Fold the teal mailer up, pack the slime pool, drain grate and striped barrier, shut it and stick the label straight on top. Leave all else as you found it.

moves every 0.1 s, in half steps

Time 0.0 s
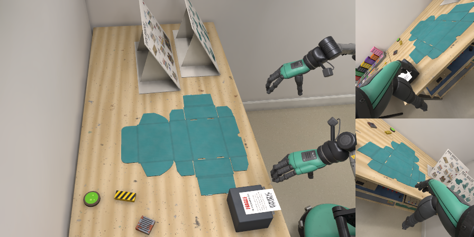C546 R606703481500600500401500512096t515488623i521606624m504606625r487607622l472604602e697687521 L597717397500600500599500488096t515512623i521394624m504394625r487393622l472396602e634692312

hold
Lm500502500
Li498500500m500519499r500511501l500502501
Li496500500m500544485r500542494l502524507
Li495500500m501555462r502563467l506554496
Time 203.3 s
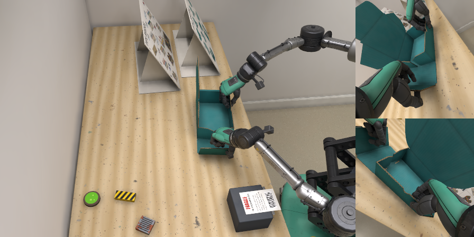C546 R558734493509600502402509484000t515539624i522552625m503550625r488547621l473549610e646688548 L546737438487599501545507411015t516482607i519447608m507456574r490460566l479461559e614697350

Lt501488497i502507495m500500497r500500497l501500497
Lt501486496i502510493r500500497
L499496503497502499500t501490497i501507496m500500497r500500497l501499497
L499490507493504499500t501487495i501509496m500500497r500500497l501500497
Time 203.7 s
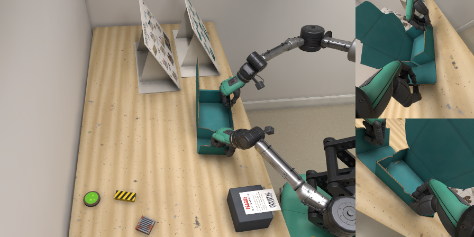C546 R558734493509600502402509484000t515539624i522552625m503550625r488547621l473549610e646688548 L547737438486599500544506411001t517470606i521454603m507456572r490460563l479461556e614697349

L498484514491506500500t502487495i502510496l500500498
L498482514493506499500t502488494i502511495m500500497r500500497l500500498
L498474523488508499500t502488492i502511493m500500497l500500498
Rt502533483 L499464538479512499500t503488491i503511491m500500497r500499497l500499498
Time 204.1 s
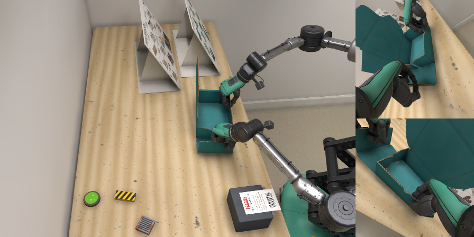C546 R558734493509600502402509484000t515539624i522553625m503550625r488547621l473549610e646688548 L547733440487599494540500408000t516469609i520454606m507454569r490460559l479461553e611695354

L500456554475510499500m500500497l500499498
L500458563476504496500e459464579
L501468569478498495500t503488490i503512489m500500498r499499499l500499499
L500478572478494495500
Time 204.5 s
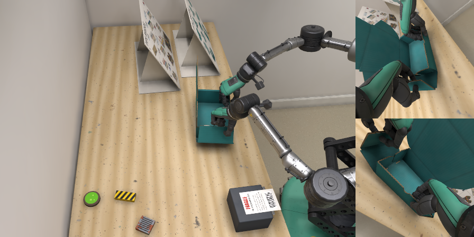C546 R558734493509600502402509484000t515540624i522553625m503550625r488547621l473549610e646688547 L547725450488597477535482408001t515469609i520453607m507453566r490459557l479459552e603689369

L501490573477494494500m500501498r499499499l500499499
L499500574477494494500
L498508568479494493500
L496518560483494493500t505489491m500501498r500499499
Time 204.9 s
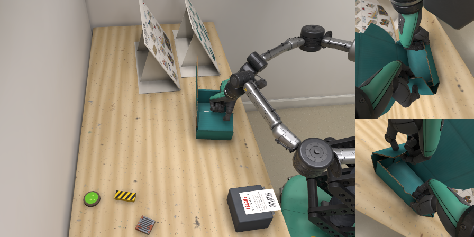C546 R558734493509600502402509484000t515540624i522553625m503550625r488547621l473549610e646688547 L548723464494592460537465414001t514468609i520451608m507454564r490458556l478458551e599683390

L495522545488496495500
L495522530492496497500
L494514519
Lt507490492i504516485
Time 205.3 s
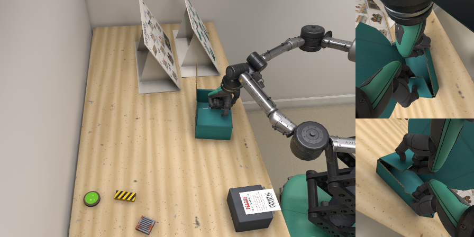C546 R558734493509600502402509484000t515540624i522553625m503550625r488547621l473549610e646688547 L548726469498588453538457418001t513468608i519450610m507455562r490457556l478458551e600682402

L499506512
hold
hold
Lt508491493i505517483
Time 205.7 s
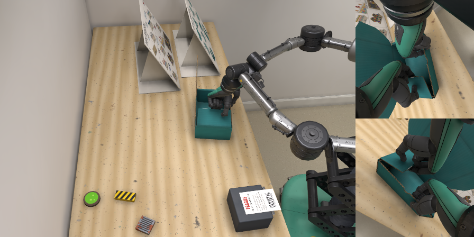C546 R558734493509600502402509484000t515540624i522553625m503550625r488546621l473549610e646688547 L547726470498588453538457418001t513468608i519450610m507455562r490457556l478458551e600682402

hold
hold
Rt501533483i498482492m502490495r501497499 L498492487515502504500t504495498i502510492
L497480462529506508500t500499500i500501500
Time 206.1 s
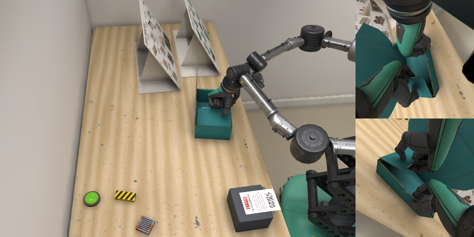C546 R558734493509600501402509484000t515540624i521553625m505550625r488546621l473549610e646688547 L547724468495591458537463415000t513468608i519450610m507455562r490457556l478458551e599683399

L497478439535506512500t500501500i500499500e498522371
L497484430537506511500t500503500i500498501e511524369
L498492429537506511500t500503500i500498501
L498500429534506510500t500503500i499497501
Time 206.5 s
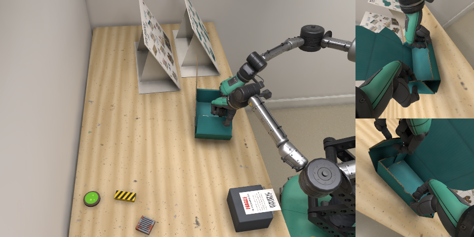C546 R558734493509600502402509484000t515539624i520553625m507550626r488546621l473549610e646688548 L547721455485597483535489407004t513471608i519448611m507455562r490457556l478458551e601688373

L498508429532506511500t501507499i498489499m500501504r500501504l500501503
L498510434531506509500t502511499i498483497m500502507
L499490458521504505500t501511500i498483497m500501508r500502507l501502506
L498462487t502506499m500501507l501501503
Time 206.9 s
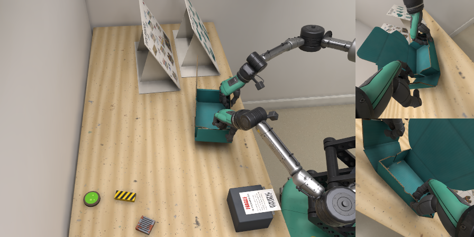C546 R558734493509600502402509484000t515539624i520553625m507550626r488546621l473549610e646688548 L546720445479598501532508405024t514482607i517430608m507457570r490459562l478460555e610693355

L498444505t502500499m500500505r500500504
L498444505t502497499i500499500r500500502l500500502
L499466503t501496500r500500502
L498488501t501497500r500500502
